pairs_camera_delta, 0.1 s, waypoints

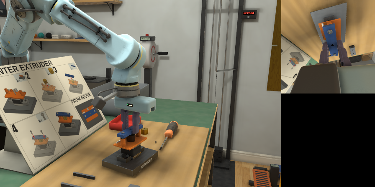R -36 89 710, 0 97 24, 85 13 -52, 21. Base. Camera 361, 0 -97 -23

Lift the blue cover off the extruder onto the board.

position x=+0 y=-3 z=-1 rotation rx=-0.3 ry=+0.0 rz=+0.2 grip=-21 | base forward=+0 left=+1 turn_left=+0.0
